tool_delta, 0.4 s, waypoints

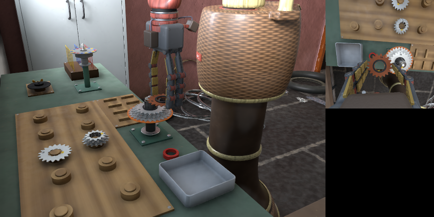R 3 265 672, 0 100 1, -55 -1 84, 79. Camera 421, 0 41 91, 100 0 0

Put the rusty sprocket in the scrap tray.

R516349566501499508488
